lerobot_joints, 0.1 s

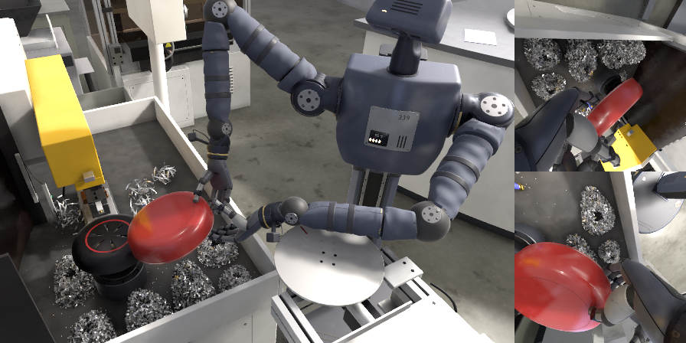R joints 6 129 -63 136 143 10 163, 331 -469 291, 91 -15 -38, -32 32 -89, 48, tips 13 17 124, 21 81 125, 4 81 125, -13 80 122, -28 82 109. L joints 63 -17 -93 71 -126 22 3, 397 -407 309, 0 -98 18, -14 18 97, 96, tips 15 12 123, 21 -98 126, 4 -106 125, -13 -107 121, -28 -104 102. Torso joints 729. Camera 1116 -71 1061, -77 -23 -60, -29 96 1
{"right_j1.pos": 5.8, "right_j2.pos": 128.9, "right_j3.pos": -63.2, "right_j4.pos": 136.1, "right_j5.pos": 142.9, "right_j6.pos": 9.7, "right_j7.pos": 162.9, "right_grip.pos": 50, "right_thumb_x.pos": 13.3, "right_thumb_y.pos": 17.5, "right_thumb_z.pos": 124.1, "right_index_x.pos": 20.8, "right_index_y.pos": 80.7, "right_index_z.pos": 124.6, "right_middle_x.pos": 4.2, "right_middle_y.pos": 80.7, "right_middle_z.pos": 124.6, "right_ring_x.pos": -12.8, "right_ring_y.pos": 80.5, "right_ring_z.pos": 121.6, "right_little_x.pos": -27.7, "right_little_y.pos": 81.8, "right_little_z.pos": 109.5, "left_j1.pos": 62.5, "left_j2.pos": -16.6, "left_j3.pos": -93.4, "left_j4.pos": 70.5, "left_j5.pos": -126.5, "left_j6.pos": 22.2, "left_j7.pos": 2.6, "left_grip.pos": 100, "left_thumb_x.pos": 15.0, "left_thumb_y.pos": 12.3, "left_thumb_z.pos": 123.0, "left_index_x.pos": 20.5, "left_index_y.pos": -97.7, "left_index_z.pos": 126.1, "left_middle_x.pos": 4.0, "left_middle_y.pos": -106.2, "left_middle_z.pos": 125.3, "left_ring_x.pos": -12.9, "left_ring_y.pos": -107.0, "left_ring_z.pos": 121.4, "left_little_x.pos": -28.1, "left_little_y.pos": -104.4, "left_little_z.pos": 102.2, "t1.pos": 728.5}

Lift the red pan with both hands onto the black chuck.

{"right_j1.pos": 6.4, "right_j2.pos": 128.8, "right_j3.pos": -62.8, "right_j4.pos": 133.9, "right_j5.pos": 142.9, "right_j6.pos": 6.9, "right_j7.pos": 163.3, "right_grip.pos": 32, "right_thumb_x.pos": 16.5, "right_thumb_y.pos": 37.4, "right_thumb_z.pos": 120.3, "right_index_x.pos": 20.8, "right_index_y.pos": 68.0, "right_index_z.pos": 123.9, "right_middle_x.pos": 4.2, "right_middle_y.pos": 73.4, "right_middle_z.pos": 123.8, "right_ring_x.pos": -12.7, "right_ring_y.pos": 75.9, "right_ring_z.pos": 121.6, "right_little_x.pos": -27.7, "right_little_y.pos": 76.0, "right_little_z.pos": 109.5, "left_j1.pos": 63.2, "left_j2.pos": -16.0, "left_j3.pos": -93.6, "left_j4.pos": 71.7, "left_j5.pos": -126.1, "left_j6.pos": 24.1, "left_j7.pos": 3.0, "left_grip.pos": 100, "left_thumb_x.pos": 15.0, "left_thumb_y.pos": 12.0, "left_thumb_z.pos": 123.1, "left_index_x.pos": 20.7, "left_index_y.pos": -93.9, "left_index_z.pos": 126.8, "left_middle_x.pos": 4.0, "left_middle_y.pos": -106.2, "left_middle_z.pos": 125.3, "left_ring_x.pos": -12.9, "left_ring_y.pos": -107.1, "left_ring_z.pos": 121.4, "left_little_x.pos": -28.2, "left_little_y.pos": -104.4, "left_little_z.pos": 102.2, "t1.pos": 728.5}
